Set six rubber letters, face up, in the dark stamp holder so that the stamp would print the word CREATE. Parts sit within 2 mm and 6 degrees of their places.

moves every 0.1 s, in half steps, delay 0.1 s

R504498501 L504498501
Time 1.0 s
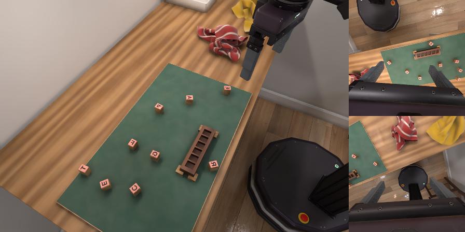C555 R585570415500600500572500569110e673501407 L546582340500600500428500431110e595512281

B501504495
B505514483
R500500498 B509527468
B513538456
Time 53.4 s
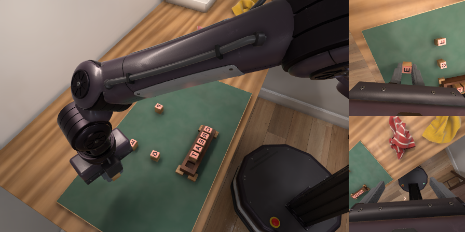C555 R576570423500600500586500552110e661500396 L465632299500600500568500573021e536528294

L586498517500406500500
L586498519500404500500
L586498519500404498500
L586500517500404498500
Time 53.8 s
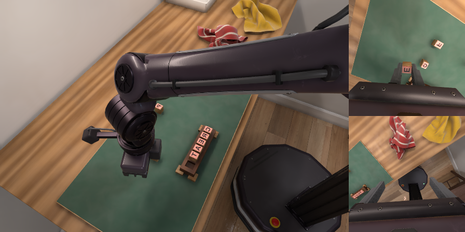C555 R576570423500600500585500552110e660500396 L484632304499600500502500600021e547527281

L586500517500402498500
L584502517500404500500
L576506516500414500500
L565508513502426498500
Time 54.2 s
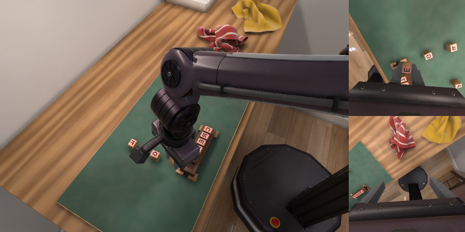C555 R576570423500600500585500552110e660501396 L502633307499600500435500576021e557528271

L547506510502448498500
L529504506500468500500
L514502503500484500500
hold
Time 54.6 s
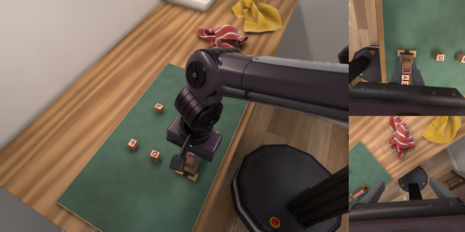C555 R576570423500600500585500552110e660501396 L510634309500600500413500549021e562530267

hold
L502510500
L502522500
L502524500
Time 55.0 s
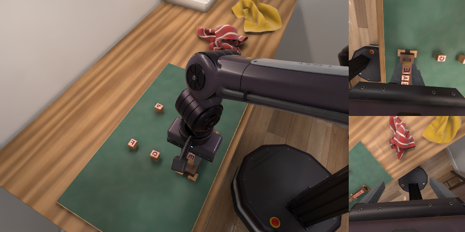C555 R576570423500600500585500552110e660501396 L510636310500600500412500548021e562531267

L502520498
L504516498
L504514500
L504512500
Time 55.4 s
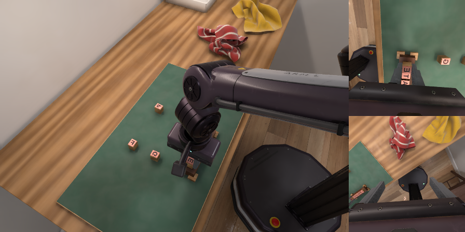C555 R576570423500600500585500552110e660501396 L510641309500600500412500548021e559532267

L502512500
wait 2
L502500500
hold
L502500500500500500523
hold
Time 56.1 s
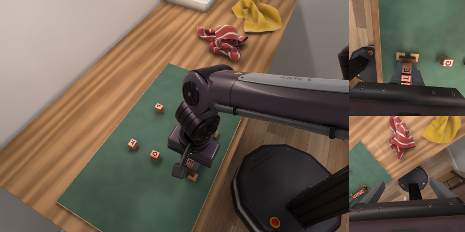C555 R576570423500600500585500552110e660501396 L510643309500600500412500548021e558533267

hold
hold
hold
hold
L504496500
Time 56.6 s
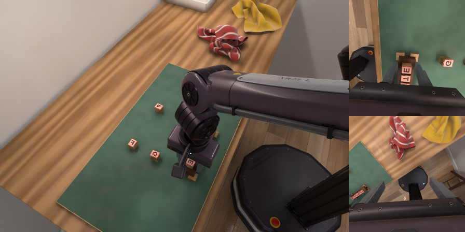C555 R576570423500600500585500552110e660501396 L510643310500600500412500548044e558533267

L504486500
L502472498
L502452494
L501436484
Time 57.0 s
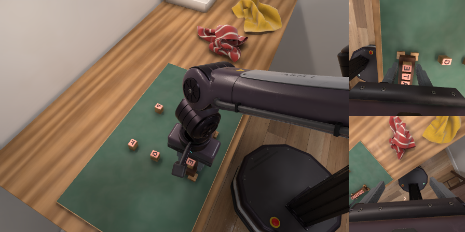C555 R576570423500600500585500552110e660501396 L510641309500600500412500548044e559532267

L499430464e543490489
L498430446e547498482
L495430434e547490490
L494432430e540488497
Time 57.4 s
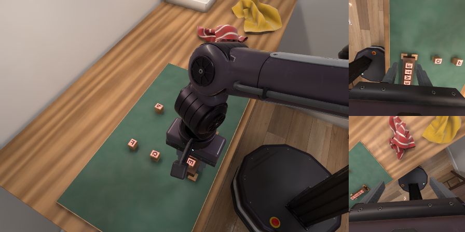C555 R576570423500600500586500552110e660501396 L510626302500600500412500548044e569529264

L498448448e523502492
L500466470e507512489
L501484486e500510494
Le496504498
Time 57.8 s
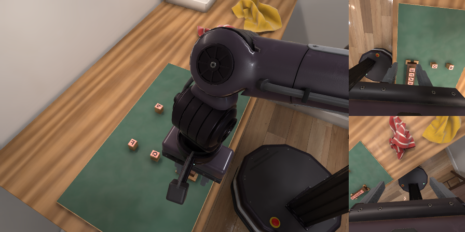C555 R576570423500600500585500552110e660501396 L509615291500600501412500548044e576529262

L502498498
hold
hold
hold
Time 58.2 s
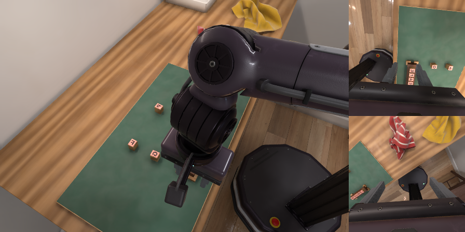C555 R576570423500600500585500552110e660501396 L508614290500600500412500548044e576530262

hold
hold
hold
hold
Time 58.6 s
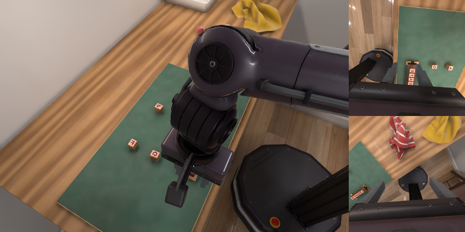C555 R576570423500600500585500552110e660501396 L509614290500600500412500548044e576530262

hold
hold
hold
hold
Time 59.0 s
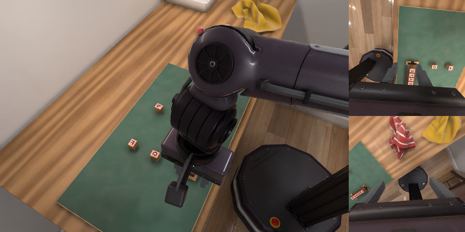C555 R576570423500600500585500552110e660501396 L508614290500600500412500548044e576530262

done
